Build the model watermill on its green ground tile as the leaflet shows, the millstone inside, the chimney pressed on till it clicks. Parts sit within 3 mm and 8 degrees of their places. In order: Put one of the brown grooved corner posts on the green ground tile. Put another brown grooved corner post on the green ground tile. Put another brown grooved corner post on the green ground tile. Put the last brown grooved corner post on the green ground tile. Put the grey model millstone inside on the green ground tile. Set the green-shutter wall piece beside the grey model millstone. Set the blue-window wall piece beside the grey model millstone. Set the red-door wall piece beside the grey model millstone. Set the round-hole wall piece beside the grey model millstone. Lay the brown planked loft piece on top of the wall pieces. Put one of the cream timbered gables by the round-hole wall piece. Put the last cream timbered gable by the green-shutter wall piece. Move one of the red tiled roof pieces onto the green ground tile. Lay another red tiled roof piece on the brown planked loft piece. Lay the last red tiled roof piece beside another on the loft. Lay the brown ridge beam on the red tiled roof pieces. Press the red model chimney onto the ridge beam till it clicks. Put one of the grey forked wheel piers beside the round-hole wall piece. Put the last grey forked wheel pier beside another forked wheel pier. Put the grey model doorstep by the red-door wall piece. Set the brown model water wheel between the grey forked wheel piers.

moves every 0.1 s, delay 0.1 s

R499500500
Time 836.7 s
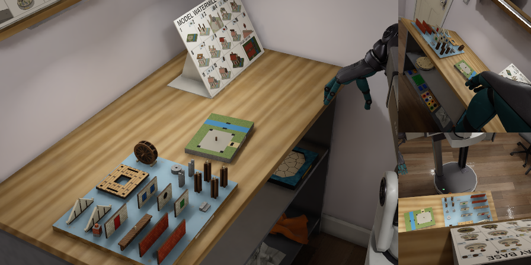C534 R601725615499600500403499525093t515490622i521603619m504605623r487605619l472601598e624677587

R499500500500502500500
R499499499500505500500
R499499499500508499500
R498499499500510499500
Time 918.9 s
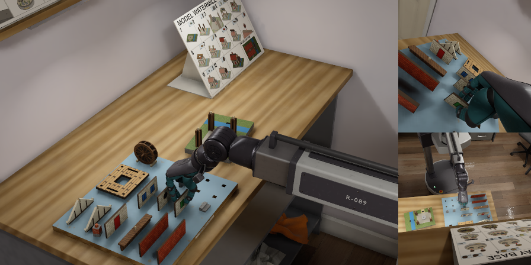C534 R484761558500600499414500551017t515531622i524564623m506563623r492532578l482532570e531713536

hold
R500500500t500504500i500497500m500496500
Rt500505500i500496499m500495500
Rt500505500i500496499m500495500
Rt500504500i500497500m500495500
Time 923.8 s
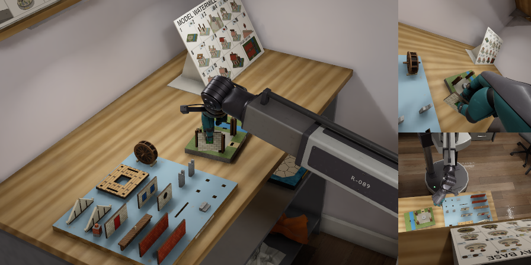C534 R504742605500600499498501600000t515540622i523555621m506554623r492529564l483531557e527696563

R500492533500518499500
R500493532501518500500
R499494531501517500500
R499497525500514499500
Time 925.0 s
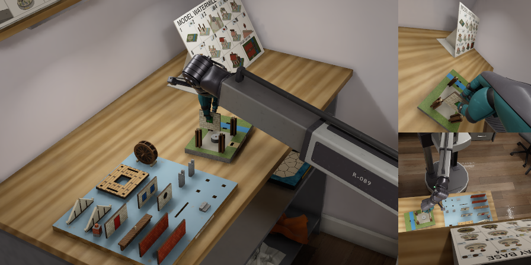C534 R504740628500600498539502592000t515539622i523555621m506554623r492529564l483531557e515694585

hold
hold
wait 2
R500501500499499500500
R500503499498498501500
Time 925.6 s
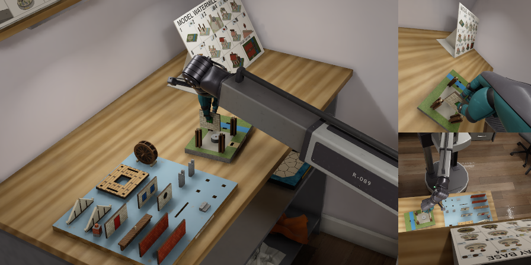C534 R504740628500600499539501592000t515539622i523555621m505553623r492529564l483531557e515694585

R499504499498497501500
R499505500499497501500
R500505500499497501500
R500504500
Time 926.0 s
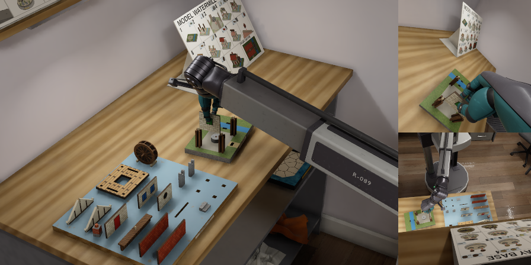C534 R504742628499600497536504593000t515539622i523555621m505553623r492529564l483531557e516695585

R500503500t501517492m501491495
R499503500
R499503500
R499503500
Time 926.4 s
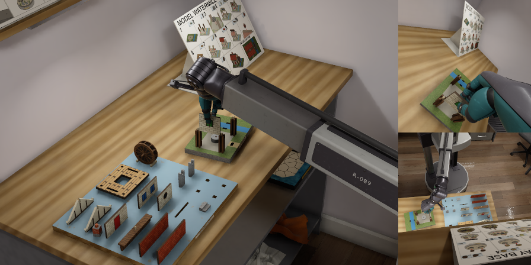C534 R504743628498600496534505594000t515539622i523555621m507554623r492529564l483531557e517696585

R500502500
hold
hold
hold
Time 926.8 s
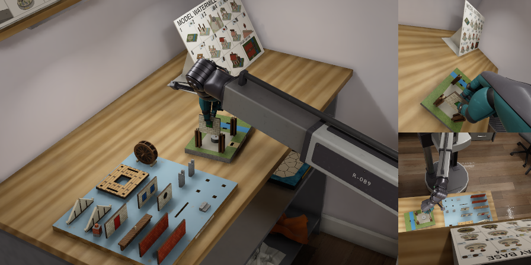C534 R504744628498600496534505594000t515539622i523555621m507554623r492529564l483531557e517697585

R499507500
R499513500
R500517500
R500517500
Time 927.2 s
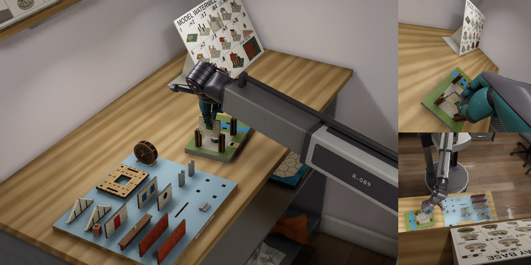C534 R504747628498600496534505594000t515539622i523555621m507554623r492529564l483531557e517699585

R499518500
R499518500
R499517500
R500514500
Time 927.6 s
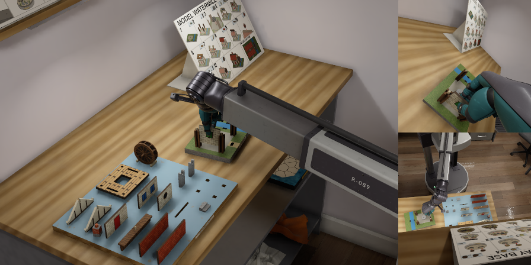C534 R504753628498600496534505594000t515539622i523555621m507554623r492529564l483531557e517706585

R500508499
hold
R499500500
hold
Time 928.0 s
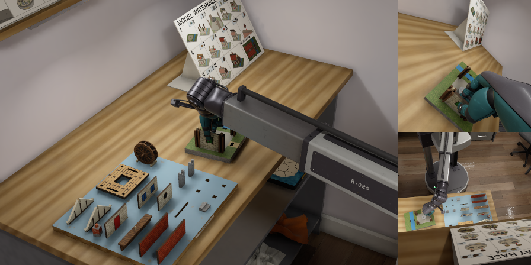C534 R504758627498600496534504594000t515539622i523555621m507554623r492529564l483531557e517709585

Rt501516494i499493498
Rt501508497i499497499m499495498r500500499
Rt499500500i499500500m500501500r500500499
Rt500499500i500501500r499500500
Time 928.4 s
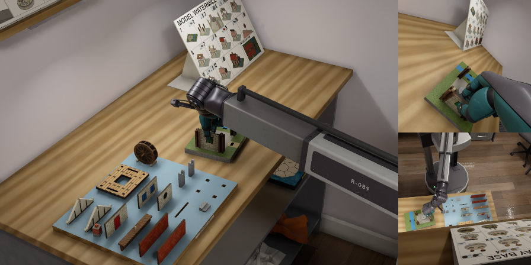C534 R504758628498600496534505594000t515539622i524555621m507554623r492529564l483531557e517709585

Ri500501500m500501500r499500500
Rt500500499i501502500m500501500r500500499
Rt500499500i501505501m500502500r500500499
Rt500497500i500503500m500503500
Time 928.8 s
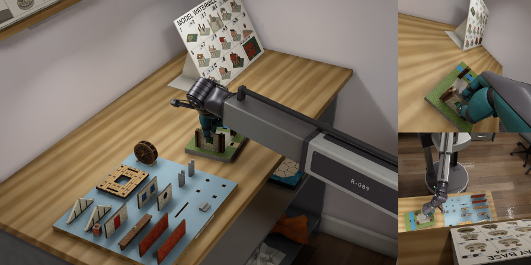C534 R504758628498600496534505594004t515537622i523556622m508556623r492529565l483531557e517709585

Rt500497500
Rt500497500i500503500m500505500r500501504l500500502
Ri500504501m499504500r499501506l500500509
Ri500504501l500500506
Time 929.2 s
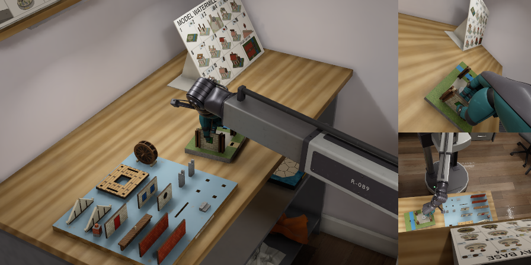C534 R504758627498600496534505594009t515534622i524559622m508558623r492529565l483531557e517709585

Rr499502509l500501509
Rl500501506
Ri500499500r500501504l500501506
Ri500498500r500501502
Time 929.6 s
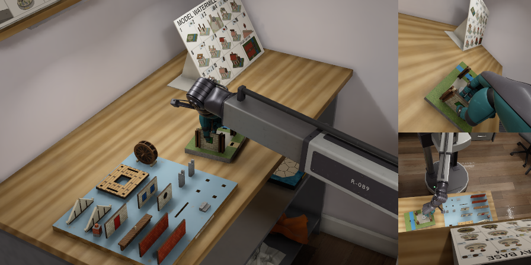C534 R504758628498600496534505594014t515533622i524564623m507562623r491531576l482531567e517709585

R500495500l500501502
R500487500i500499500l500501502
R499482499
R498482498500499500500t500499500
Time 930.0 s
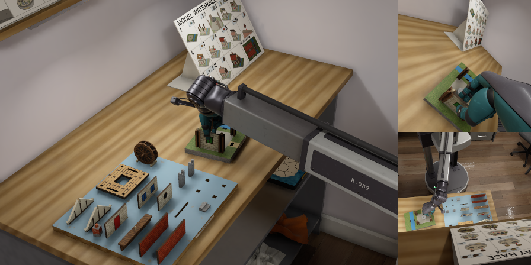C534 R504756628498600496534505594013t515533622i524562623m507562623r491532578l482532570e517707585

R494485494501496500500t500498500i500502500m500502500
R490490488501492500500
R486495482500487500500
R483499478500484500500
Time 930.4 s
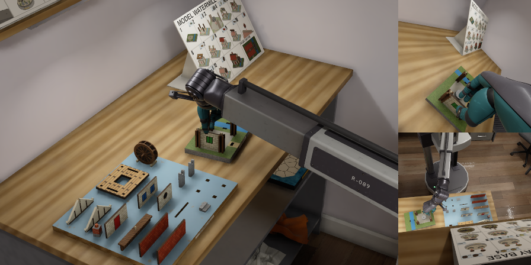C534 R502749625498600497529504596016t515532622i524563623m507563623r491532578l482532570e516702582

R480501475500482500500
R479501473500482500500
R480501474501482500500
R479502473501481501500
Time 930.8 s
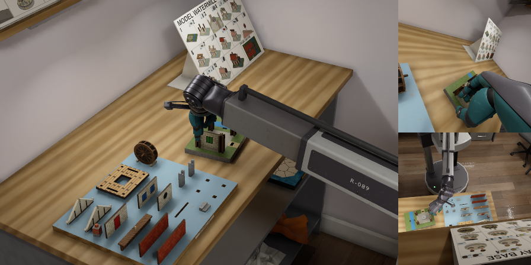C534 R495749616499600496508504600017t515531622i524564623m507564623r491532578l482532570e516702573

R479502474500481501500
R479501474500482501500
R480501474500482500500
R480502473500481500500
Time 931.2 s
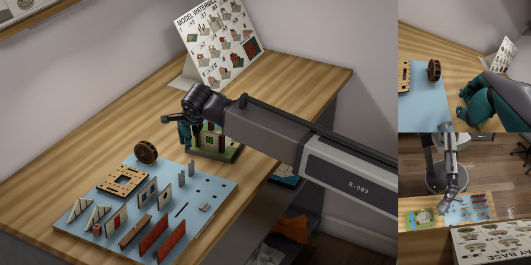C534 R486750604500600498478502597017t515531622i524564623m507564623r491532578l482532570e515702564

R479502473500481501500
R479502474500482501500
R479502473500482501500
R480502473500481500500
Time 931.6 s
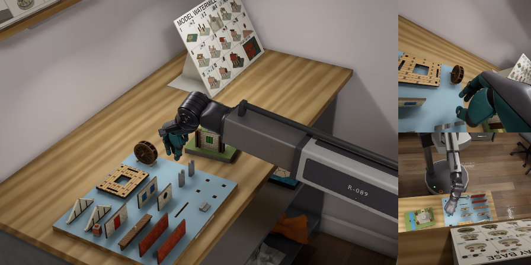C534 R478750594500600499455501589017t515531622i524564623m507564623r491532578l482532570e514703557

R480502474500481500500
R479502474500482501500
R480502475500482501500
R481502476500482500500
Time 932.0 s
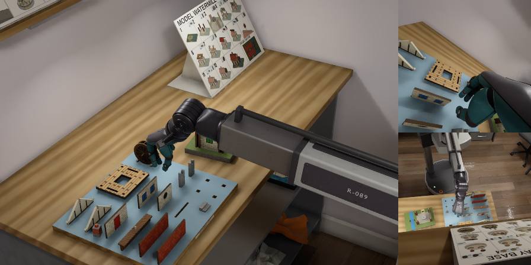C534 R468751581500600500430500572017t515531622i524564623m507564623r491532578l482532570e511704551

R483503478499484500500
R486504483499488501500
R491506489499492501500
R495508495
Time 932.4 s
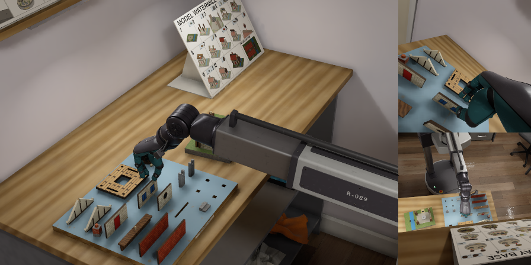C534 R462752572500600500416500554017t515531622i524564623m507564623r491532578l482532570e508705548

R498507499500499500500
R500505500
hold
hold
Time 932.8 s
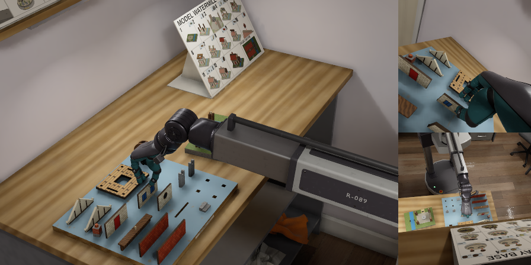C534 R460755570500600500414500551017t515531622i524564623m507564623r491532578l482532570e507707548

hold
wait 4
R499508500
R499515500
R499517500
